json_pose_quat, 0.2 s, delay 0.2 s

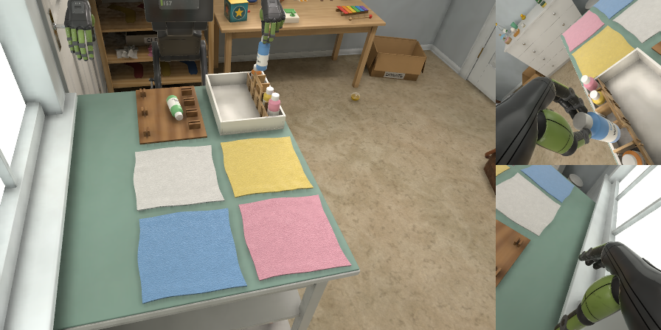R 500 -297 1062, 0 0 -100, 100 0 0, 96, tips 15 -12 123, 21 106 124, 4 106 125, -13 107 122, -28 104 102. L 438 288 1052, 0 0 -100, -100 -6 0, 19, tips 16 -29 124, 24 -63 125, 7 -62 125, -10 -43 56, -22 -42 50. Base. Camera 1691 -54 1682, -69 18 -70, 18 98 7
{"right": {"position": [0.500, -0.297, 1.062], "rotation": [0.001, -0.707, -0.707, 0.000], "gripper": 0.096, "thumb": [0.015, -0.012, 0.123], "index": [0.021, 0.106, 0.124], "middle": [0.004, 0.106, 0.125], "ring": [-0.013, 0.107, 0.122], "little": [-0.028, 0.104, 0.102]}, "left": {"position": [0.438, 0.288, 1.052], "rotation": [0.000, 0.729, -0.684, 0.001], "gripper": 0.019, "thumb": [0.016, -0.029, 0.124], "index": [0.024, -0.063, 0.125], "middle": [0.007, -0.062, 0.125], "ring": [-0.010, -0.043, 0.056], "little": [-0.022, -0.042, 0.050]}, "base": [0.000, 0.000, 0.000]}

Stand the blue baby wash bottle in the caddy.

{"right": {"rotation": [0.002, -0.707, -0.707, 0.000]}, "left": {"position": [0.438, 0.288, 1.019], "rotation": [-0.001, 0.730, -0.684, 0.001], "gripper": 0.003, "thumb": [0.018, -0.049, 0.117], "index": [0.022, -0.049, 0.121], "middle": [0.007, -0.055, 0.122], "ring": [-0.010, -0.044, 0.055], "little": [-0.021, -0.041, 0.051]}}
